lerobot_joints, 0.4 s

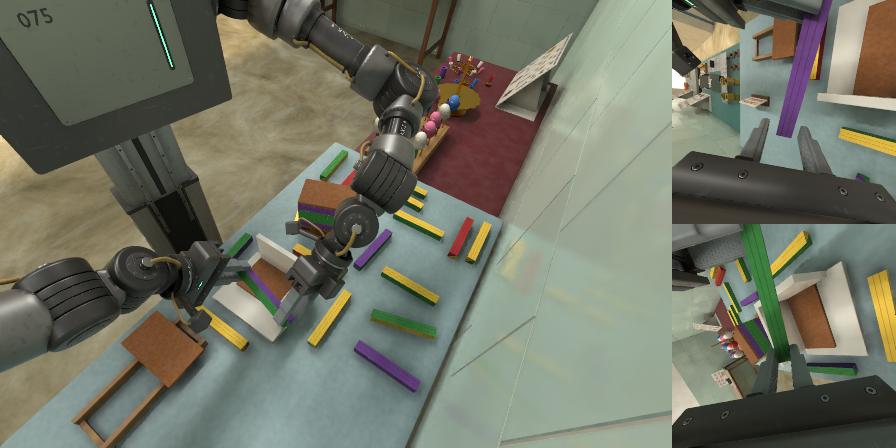R joints 75 32 -108 123 -27 -18 -18, 373 -6 178, 0 70 -71, -1 -71 -70, 17. L joints 65 28 -81 96 -49 0 147, 507 10 181, 0 -71 -71, 0 71 -71, 40. Torso joints 917. Base. Camera 708 -108 741, -41 45 -79, 69 72 5
{"right_j1.pos": 74.6, "right_j2.pos": 31.6, "right_j3.pos": -108.1, "right_j4.pos": 122.9, "right_j5.pos": -27.2, "right_j6.pos": -17.6, "right_j7.pos": -17.8, "right_grip.pos": 16, "left_j1.pos": 64.7, "left_j2.pos": 28.3, "left_j3.pos": -80.6, "left_j4.pos": 95.8, "left_j5.pos": -49.1, "left_j6.pos": 0.4, "left_j7.pos": 147.4, "left_grip.pos": 37, "t1.pos": 916.7, "forward.pos": 0.0, "left.pos": 0.0, "turn_left.pos": 0.0}

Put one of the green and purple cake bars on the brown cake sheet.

{"right_j1.pos": 78.4, "right_j2.pos": 24.5, "right_j3.pos": -110.9, "right_j4.pos": 126.6, "right_j5.pos": -33.1, "right_j6.pos": -24.9, "right_j7.pos": -8.8, "right_grip.pos": 13, "left_j1.pos": 67.1, "left_j2.pos": 34.5, "left_j3.pos": -78.8, "left_j4.pos": 100.9, "left_j5.pos": -51.9, "left_j6.pos": 3.2, "left_j7.pos": 147.0, "left_grip.pos": 37, "t1.pos": 917.9, "forward.pos": 0.0, "left.pos": 0.0, "turn_left.pos": 0.0}
